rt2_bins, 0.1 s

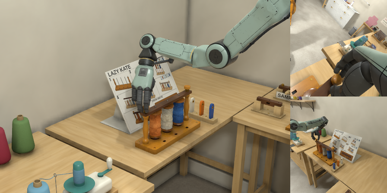R 572 249 197, 1 0 -100, -61 79 0, 33, tips 19 30 149, 31 82 150, 8 83 150, -13 49 79. Base. Camera -879 1332 1013, 74 -55 -39, -59 -80 1

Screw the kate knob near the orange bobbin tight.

0 128 128 128 128 128 154 181 128 128 128 128 128 128 128 128 128 128 128 128 128 128 128
